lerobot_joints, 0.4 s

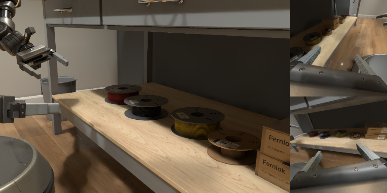R joints -33 54 -70 103 70 23 -152, 183 -333 237, 93 32 -20, 34 -93 10, 110. L joints 49 43 -132 114 41 -9 -158, 338 92 245, 40 -83 -38, -91 -33 -25, 110. Torso joints 470. Camera 60 -935 404, 53 81 -25, 84 -54 0
{"right_j1.pos": -33.0, "right_j2.pos": 54.4, "right_j3.pos": -70.0, "right_j4.pos": 103.4, "right_j5.pos": 69.7, "right_j6.pos": 23.0, "right_j7.pos": -151.8, "right_grip.pos": 100, "left_j1.pos": 49.0, "left_j2.pos": 43.1, "left_j3.pos": -131.9, "left_j4.pos": 114.0, "left_j5.pos": 40.5, "left_j6.pos": -9.1, "left_j7.pos": -157.6, "left_grip.pos": 100, "t1.pos": 470.1}

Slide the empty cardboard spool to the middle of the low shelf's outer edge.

{"right_j1.pos": -33.0, "right_j2.pos": 54.5, "right_j3.pos": -70.1, "right_j4.pos": 103.4, "right_j5.pos": 69.8, "right_j6.pos": 23.0, "right_j7.pos": -151.7, "right_grip.pos": 100, "left_j1.pos": 49.0, "left_j2.pos": 43.2, "left_j3.pos": -131.8, "left_j4.pos": 113.9, "left_j5.pos": 40.4, "left_j6.pos": -9.0, "left_j7.pos": -157.5, "left_grip.pos": 100, "t1.pos": 441.8}
